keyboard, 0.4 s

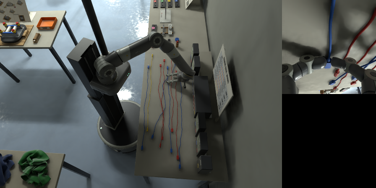R 235 1499 1038, -12 89 44, -99 -12 -1, 7, tips 0 -17 158, 30 119 162, 0 14 160, -30 118 163. Base. Camera 1507, -7 86 51, 100 8 0

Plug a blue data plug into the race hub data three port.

> r27 x7 thumb 0 2 -1 index 0 -9 6 middle 0 -3 -1 ring 0 -10 6
